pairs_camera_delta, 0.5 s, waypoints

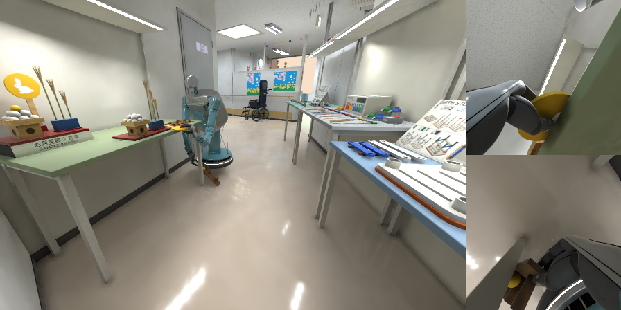R -389 115 1930, 83 56 -4, -45 71 54, 6, tips 14 32 125, 21 53 126, 3 54 125. L -415 -218 1365, -99 -7 -14, -12 92 37, 7, tips 14 -32 125, 20 -54 126, 4 -55 126. Base. Camera 1036, -1 -93 -37

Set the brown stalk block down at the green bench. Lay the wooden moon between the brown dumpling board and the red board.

R: position x=+0 y=-2 z=-1 rotation rx=-0.1 ry=+0.1 rz=+0.0 grip=-6 thumb thumb_x=+4 thumb_y=+35 thumb_z=-16 index index_x=-1 index_y=-22 index_z=-10 middle middle_x=+2 middle_y=-10 middle_z=-5 | L: position x=+0 y=+0 z=+0 rotation rx=+0.2 ry=+0.7 rz=+0.6 grip=+19 thumb thumb_x=+1 thumb_y=+6 thumb_z=+0 index index_x=+1 index_y=-15 index_z=-1 middle middle_x=+0 middle_y=-10 middle_z=+0 | base forward=+0 left=+0 turn_left=+0.0
